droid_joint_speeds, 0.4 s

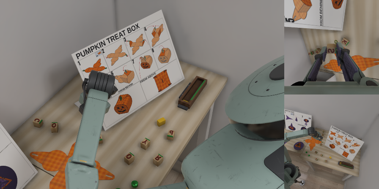R joints -80 98 70 120 89 85 38, 699 123 118, 42 -1 -91, -90 -16 -41, 27. Torso joints 570. Base. Camera -75 479 1021, 58 -43 -69, -59 -80 0

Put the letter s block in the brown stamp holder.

[0.57, 0.24, 0.07, 0.16, 0.03, 0.00, -0.92, 0.82, 0.000, 0.000, 0.000, 0.000]
